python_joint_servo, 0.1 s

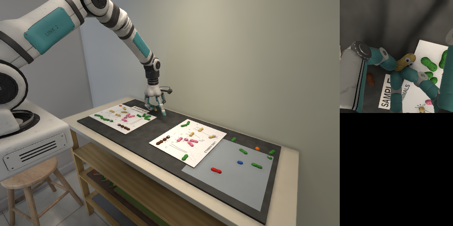R joints -5 49 83 -2 45 -132, 695 51 46, 6 -3 -100, -75 65 -6, 11, tips 0 -14 133, 108 -35 134, 9 13 133, -7 9 132, -104 -34 137. Torso joints 669. Base. Camera -5 -543 453, 74 52 -43, 58 -81 3
arm.servo_j([-0.091, 0.856, 1.440, -0.042, 0.788, -2.308])
arm.gripper.move(0.011)
arm.move_thumb(0.000, -0.014, 0.133)
arm.move_index(0.108, -0.035, 0.134)
arm.move_middle(0.009, 0.013, 0.133)
arm.move_ring(-0.007, 0.009, 0.132)
arm.move_little(-0.104, -0.034, 0.137)
torso.move(0.669)
base.move(0.000, 0.000, 0.000)

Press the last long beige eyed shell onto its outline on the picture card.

arm.servo_j([-0.001, 0.833, 1.485, -0.056, 0.767, -2.311])
arm.gripper.move(0.008)
arm.move_thumb(0.000, -0.013, 0.131)
arm.move_middle(0.008, 0.010, 0.131)
arm.move_ring(-0.007, 0.010, 0.131)
arm.move_little(-0.103, -0.034, 0.137)
